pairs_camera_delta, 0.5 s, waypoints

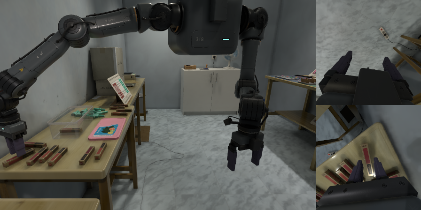R -552 183 701, 1 96 29, -91 -11 39, 33. L 309 211 644, 2 96 29, -96 10 -27, 94. Base. Camera 408, -1 -96 -29

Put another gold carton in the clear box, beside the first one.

R: position x=+1 y=+15 z=+5 rotation rx=+0.1 ry=-0.1 rz=+0.2 | L: position x=+0 y=+0 z=+0 | base forward=+0 left=+0 turn_left=+0.0
